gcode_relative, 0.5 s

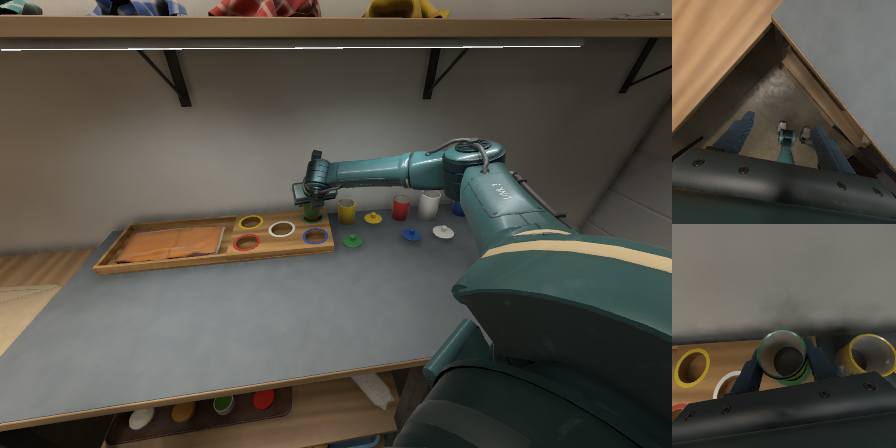R 644 -451 82, 63 -31 -71, -43 -90 2, 53. L 417 239 139, 14 0 -99, 0 -100 0, 80. Base. Head -42 36. Camera 95 -59 484, 60 -54 -59, -67 -74 0

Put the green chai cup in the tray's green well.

T1 G91 G1 X-0.8 Y-0.5 Z-6.9 A0.0 B0.0 C0.0 S47.8
